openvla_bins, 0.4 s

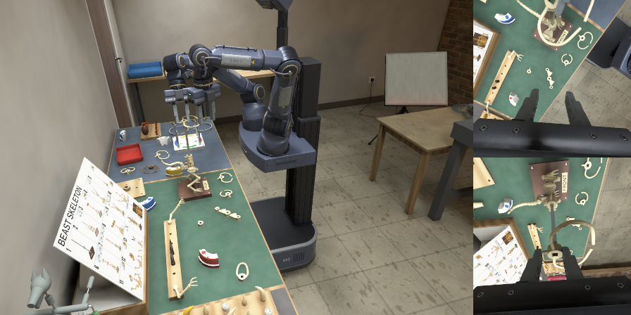R -214 -150 1249, 14 99 8, 97 -15 18, 31. L -109 -140 1139, 4 86 50, 76 -36 54, 42. Base. Camera 849, -5 -86 -51

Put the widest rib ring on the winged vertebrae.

130 134 131 126 130 126 0 128 128 128 128 128 128 98 128 128 128
